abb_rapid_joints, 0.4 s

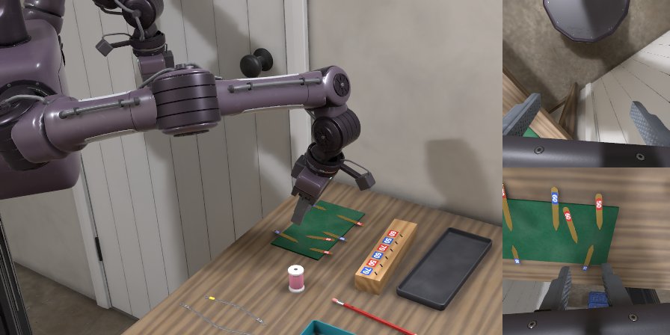R joints 108 32 -122 69 -76 44 -15, 544 -211 75, -24 29 -93, -65 -76 -7, 37. L joints 156 19 -112 126 -51 51 -157, 308 21 238, 0 0 -100, 0 100 0, 110. Torso joints 592. Camera 230 -1342 808, 17 86 -47, 97 -23 -7
T_ROB_R: MoveAbsJ [108.2,31.8,-122.4,69.2,-75.9,44.1,-14.8], vmax, fine, tool0;
T_ROB_R: g_MoveTo 37.1;
T_ROB_L: MoveAbsJ [156.2,19.0,-111.9,125.7,-50.7,50.8,-157.2], vmax, fine, tool0;
T_ROB_L: g_MoveTo 110.0;
Set_torso [591.8];

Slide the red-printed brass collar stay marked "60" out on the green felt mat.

T_ROB_R: MoveAbsJ [104.5,17.8,-133.3,54.4,-74.0,52.1,-23.9], vmax, fine, tool0;
T_ROB_R: g_MoveTo 16.3;
T_ROB_L: MoveAbsJ [156.2,19.0,-111.7,125.7,-50.7,50.9,-157.0], vmax, fine, tool0;
